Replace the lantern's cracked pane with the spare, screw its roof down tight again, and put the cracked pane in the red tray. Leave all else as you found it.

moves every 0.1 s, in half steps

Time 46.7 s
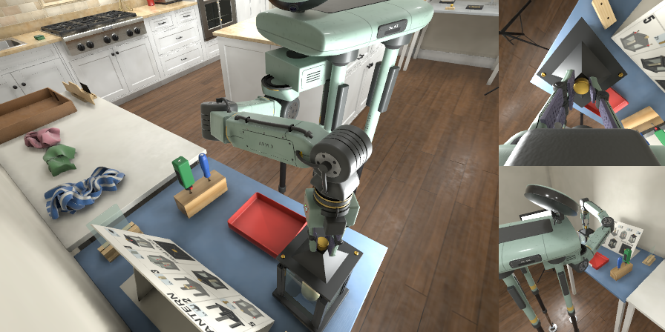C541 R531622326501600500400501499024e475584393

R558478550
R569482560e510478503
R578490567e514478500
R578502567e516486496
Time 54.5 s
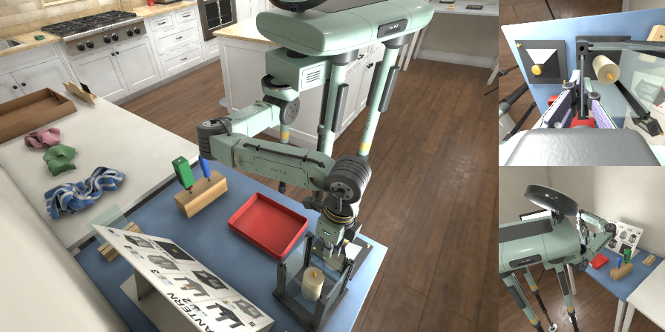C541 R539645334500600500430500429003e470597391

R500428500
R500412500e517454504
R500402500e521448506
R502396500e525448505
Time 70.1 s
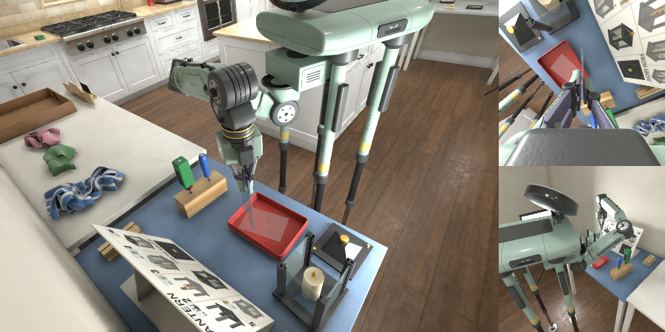C541 R492607356499600500407500464003e448572433

R604488474500476498500e531516420
R603492468500474498500e539510421
R605494464500474498500
R602496458500474500500
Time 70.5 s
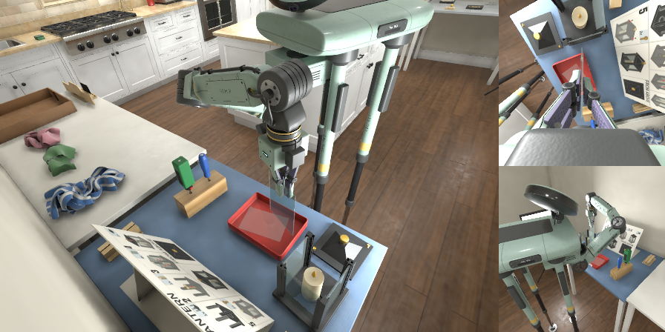C541 R514605349500600501415501448003e457573416

R597500452498474500500
R596504447498474500500e570500429
R588506445498476498500e571500437
R575506449498480498500e564504446
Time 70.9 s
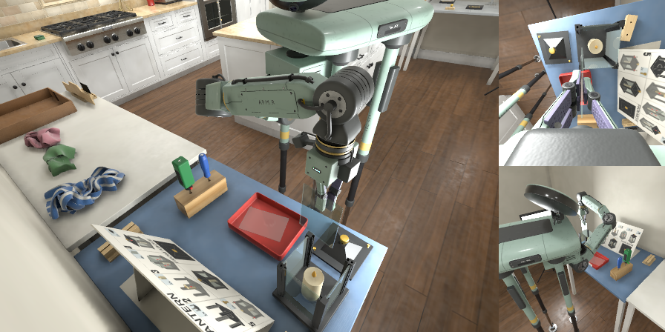C541 R534606338500600501426500433003e472573401

R554506460498484500500e552506460
R531504476
R509502491
hold
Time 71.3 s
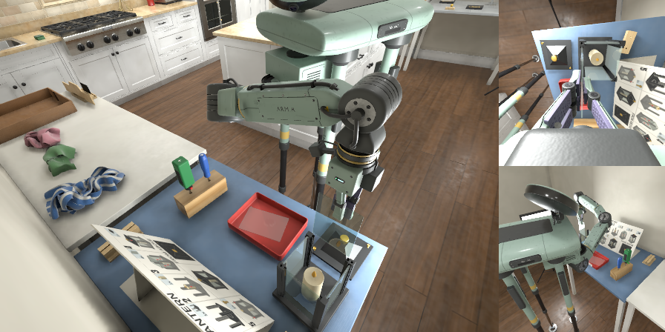C541 R539607334500600500430500429003e480574395

R498500500500500498500
hold
hold
hold
R500506500
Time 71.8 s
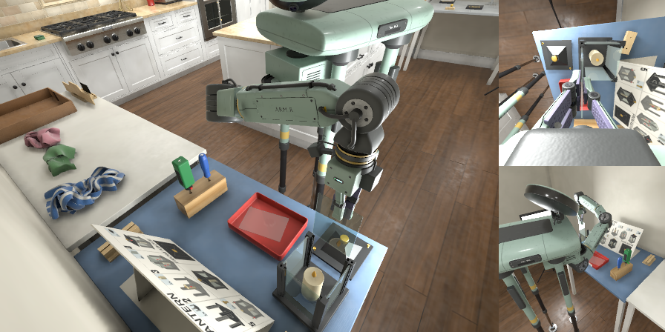C541 R539607334500600500430500429003e479574395

R502514498
R502516498
R500512500
R500510500
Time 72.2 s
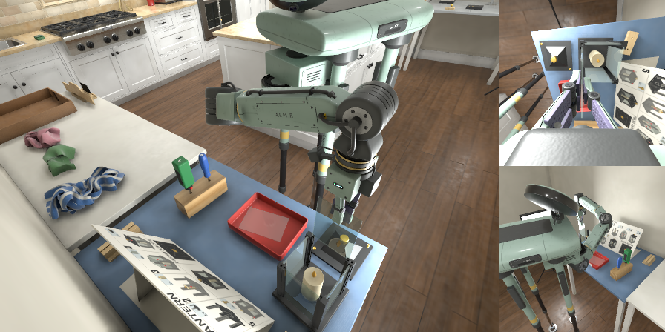C541 R539610333500600500430500429003e479576395

R500508500
R500506500
hold
hold
hold
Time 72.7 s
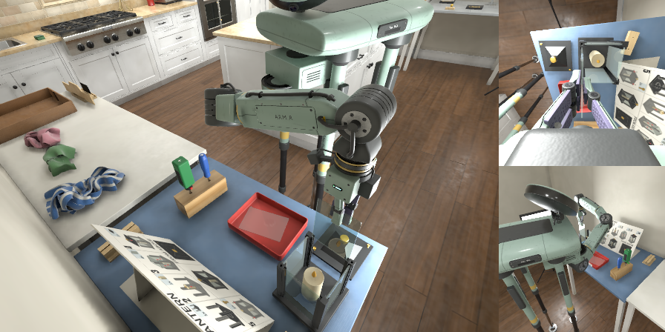C541 R539611333500600500430500429003e478576395

R500522500
R500548500e488516499
R500570500e484524498
R500580500e481532494
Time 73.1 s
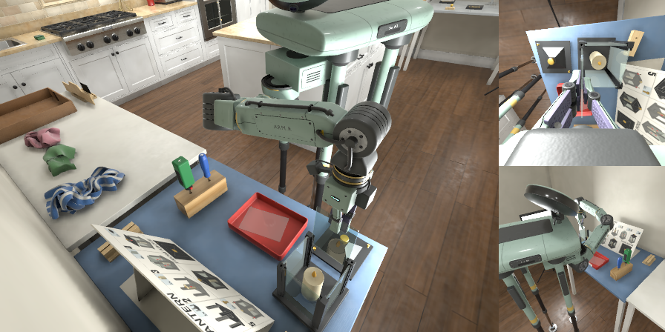C541 R539620333500600500430500429003e476580394

R500586500e481538492
R500590502e481542492
R500582502e485538494
R500572502e487532495
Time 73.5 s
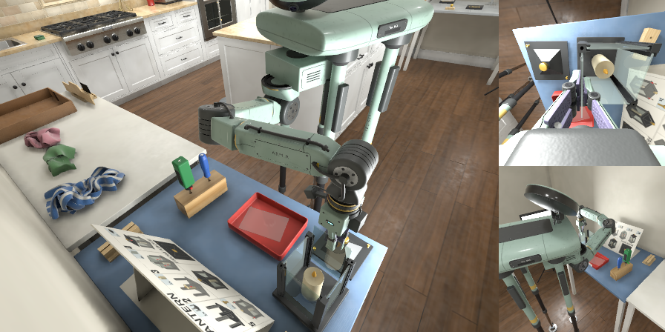C541 R540638333500600500430500429003e472588393

R500552500
R498532500
R498520500
R500516500
